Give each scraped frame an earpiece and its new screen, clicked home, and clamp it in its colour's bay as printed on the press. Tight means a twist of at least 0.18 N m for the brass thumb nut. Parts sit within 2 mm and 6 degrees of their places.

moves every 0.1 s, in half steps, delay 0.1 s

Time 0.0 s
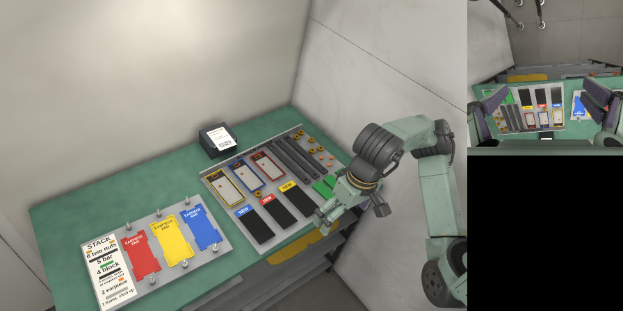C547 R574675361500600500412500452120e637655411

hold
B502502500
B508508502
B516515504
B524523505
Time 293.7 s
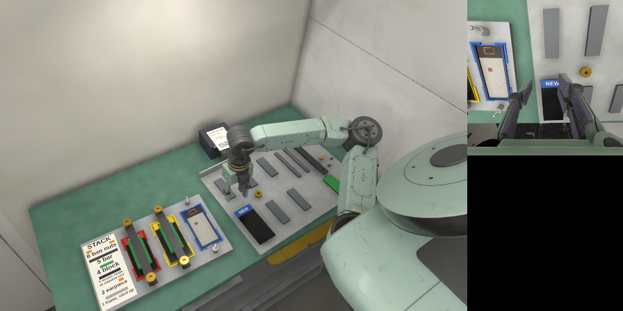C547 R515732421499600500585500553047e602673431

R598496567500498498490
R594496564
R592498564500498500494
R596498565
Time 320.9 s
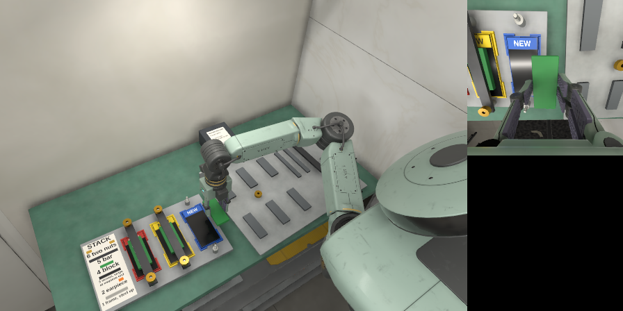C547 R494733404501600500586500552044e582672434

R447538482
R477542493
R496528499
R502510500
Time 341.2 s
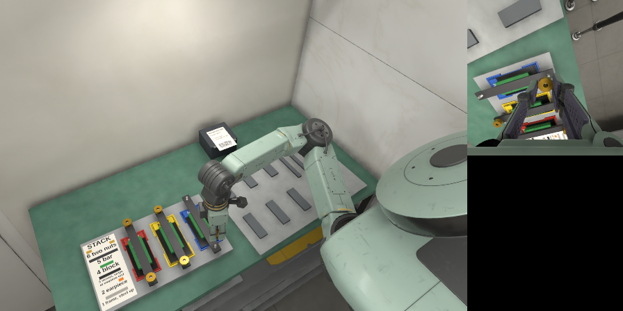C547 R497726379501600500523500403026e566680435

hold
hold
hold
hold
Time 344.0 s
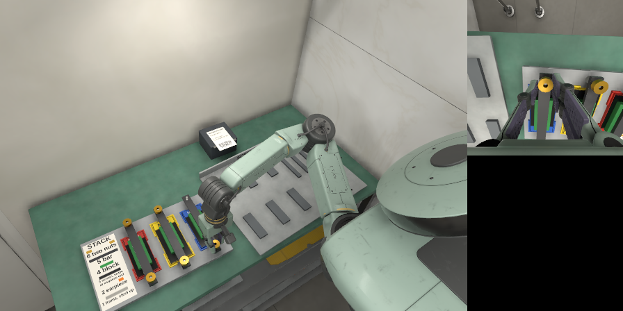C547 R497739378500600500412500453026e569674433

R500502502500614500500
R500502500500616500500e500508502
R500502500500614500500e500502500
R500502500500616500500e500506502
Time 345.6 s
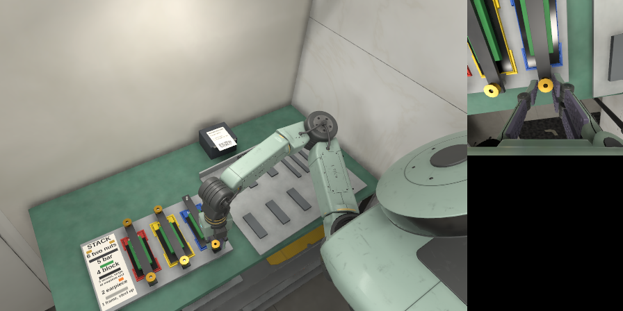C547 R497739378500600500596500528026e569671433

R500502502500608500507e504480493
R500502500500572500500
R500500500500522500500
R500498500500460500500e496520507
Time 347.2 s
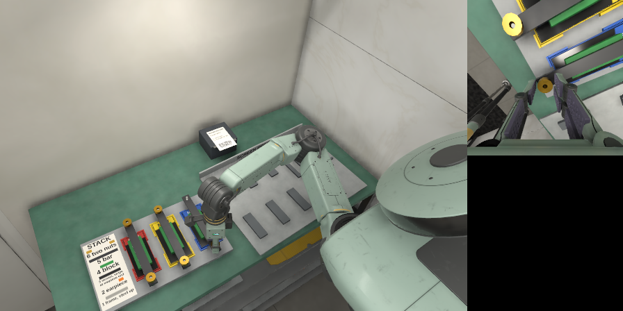C547 R497739378500600499482501598033e566689436

R502502500500386500500e504498501
R500500500500384500500
R500500500500384500500
R500500500500386500500e502496500
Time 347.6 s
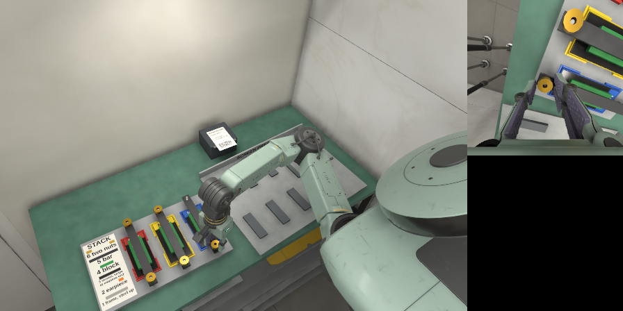C547 R497739378500600500415500553033e565691436

R500502502500386500500e504484499
R502500500500386500500
R500500500500386500500e498504500
R500500502500386500500e504492501
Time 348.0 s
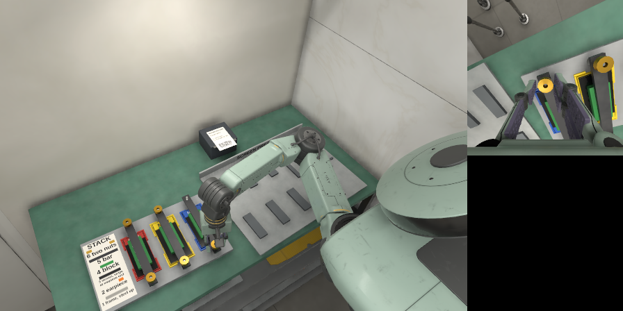C547 R497739378500600500404500473033e565691436

R500500500500384500500
R500500500500386500500
R498502500500386500500e500496500
R498502500500384502500e504488499
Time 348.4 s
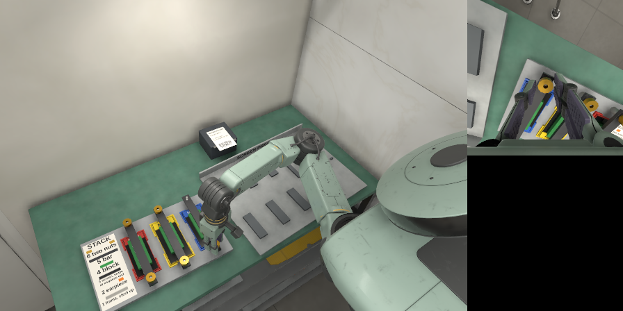C547 R497739378500600500455500411033e565692436

R500500500502392502491
R500500500500428500500
R500500500500470500500
hold
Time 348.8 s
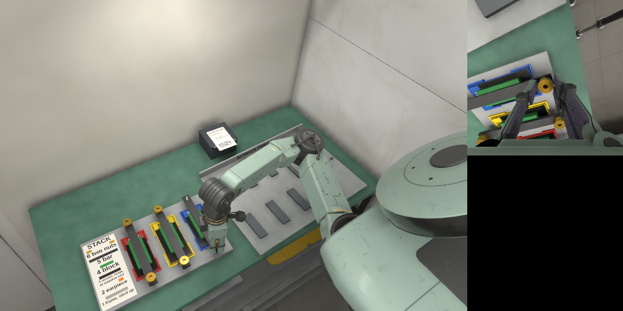C547 R497739378500600500524500403028e565692436

R500500502
hold
hold
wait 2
R500500502500546500500
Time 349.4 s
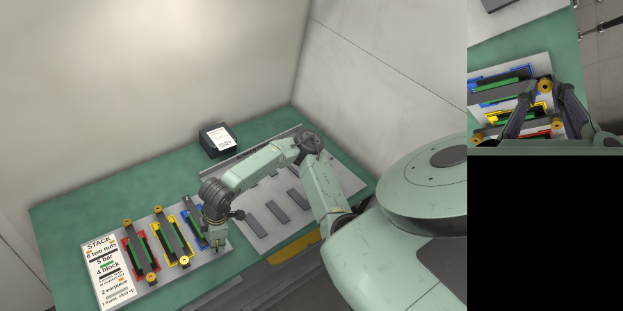C547 R497739378500600500527500404026e565693436

R500500502500592500500
R500500502500614498500
R500500502500616498500
R500500502500620500500
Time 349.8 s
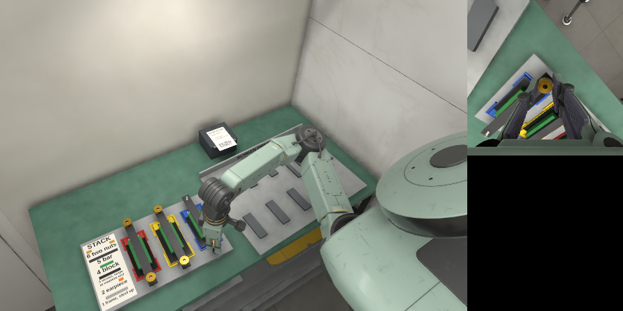C547 R497740378500600500466500406026e566689436

R502500502502618500500
R502500502500620500500
R502500502500616498500
R502500500500616498500
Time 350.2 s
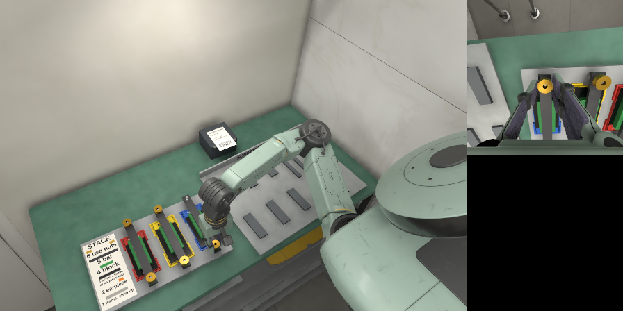C547 R497740378500600499407500463026e568681435

R502500500500616498500
R502500500500618500500
R502500500500618500500
R500500500500618498500e498490498
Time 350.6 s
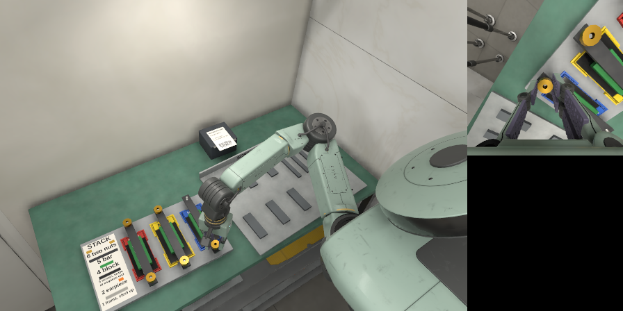C547 R497740378500600499410500543026e569673433

R500500500500618498500e496498499
R500500500500618498500e498502502
R500500500500616500500e500500500
R500500500500616500500e502498500
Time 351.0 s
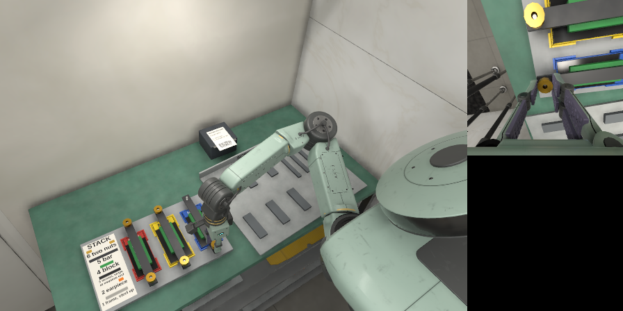C547 R497740378500600500472500596026e569671433

R500500500500614500500e498502500
R500500500500614500500e498496498
R500500500500614500500e498506502
R500500500498616500500e500500500
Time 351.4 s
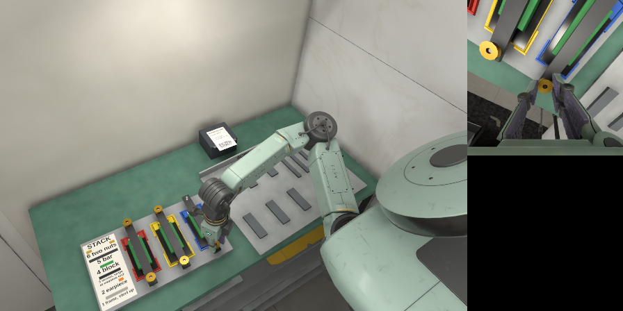C547 R497740378500600500552500585026e569671433

R498500500498616500500e500504502
R498500500500616500500e498500500
R498500502500618500500
R498500502500614500500e504478493
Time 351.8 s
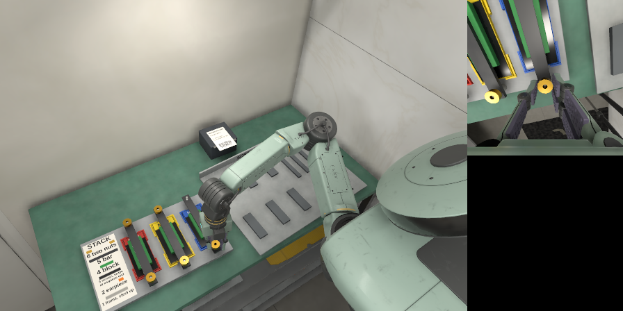C547 R497740378500600500598500519026e569672433

R500500502500610500507e500500500
R498500502500570500500
R498500502500520500500
R500500500500460500500
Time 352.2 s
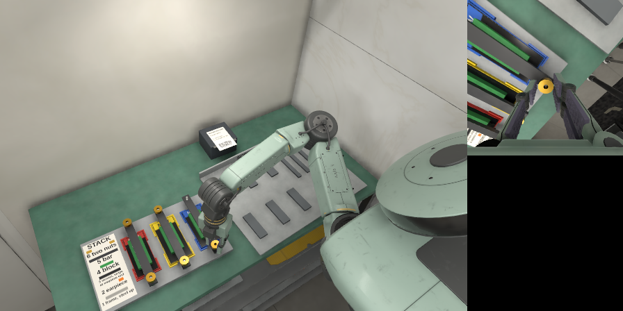C547 R497740378500600500591500458033e569670432

R502500498500412500500e495536511
R500500498500390500500
R500500500500386500500
R500500500502386500500
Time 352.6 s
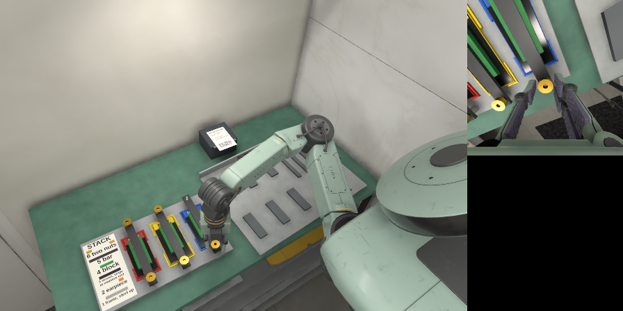C547 R497740378500600500598500518033e568676434

R500500498500384500500e492540508
R500500498500382500500
R500500500500386500500
R502500500502384500500
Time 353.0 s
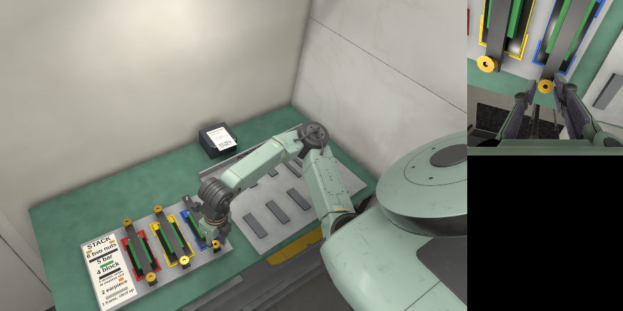C547 R497740378500600500553500585033e567684436

R500500500500384500500e493536505
R500500500500384500500
R500502500500386500500
R502500500500384500500e498504500
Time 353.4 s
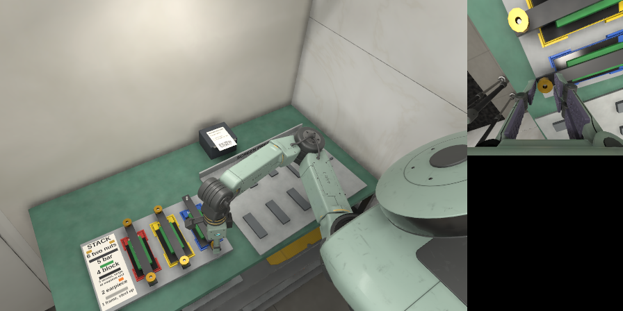C547 R497740378500600500473500596033e565691436

R502500500500384500500e504494501
R500500500500384500500
R500500500500386500500e500508502
R500500502500384502500e506488499
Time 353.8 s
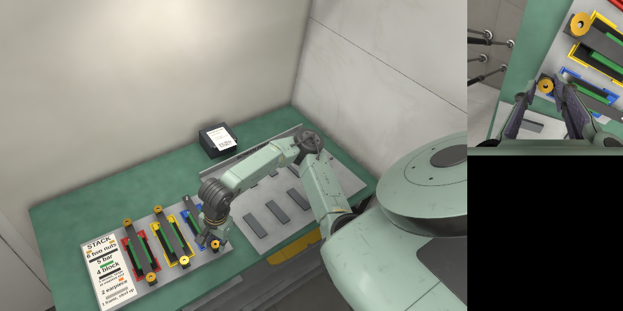C547 R497740378501600500410501545033e565692436

R500500502500384502500
R502500500502382500500
R500500500502384500500e500496500
R500500500500384500500e500488498
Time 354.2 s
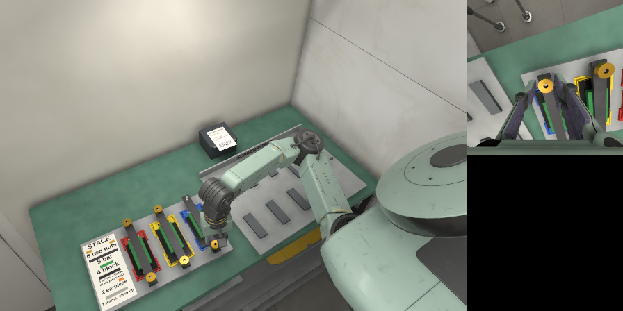C547 R497740378500600500407500463033e565692436

R500500502500386500500
R498500502500384500500e496516501
R498500502500384500500e504490501
R500500500500386500500
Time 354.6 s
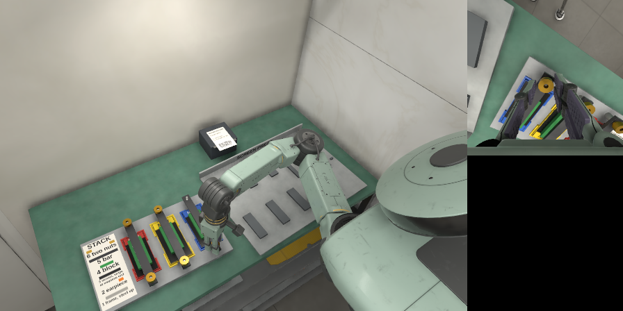C547 R497740378500600500465500406033e565693437

R500500500502394500491
R500500498500432500500
R500500500500470500500
R500500500
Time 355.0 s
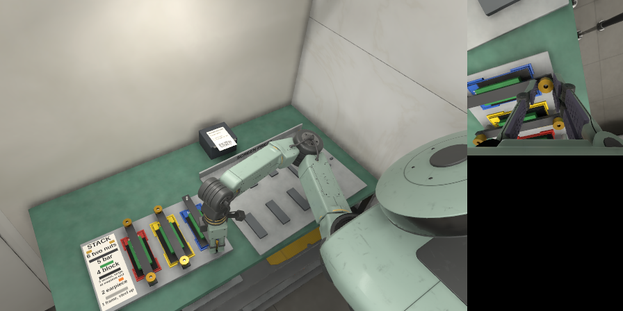C547 R497740378500600500526500403026e565693436

hold
hold
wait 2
R500500502500546500500
R500500502500592500500
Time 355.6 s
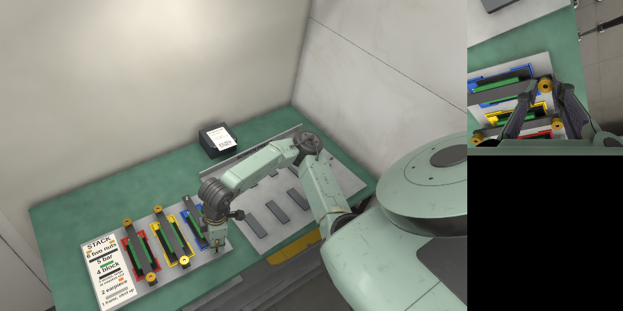C547 R497740378500600500527500404026e565694436

R502500502500614500500
R502500500500616500500
R502500500500616500500
R500500500500616500500
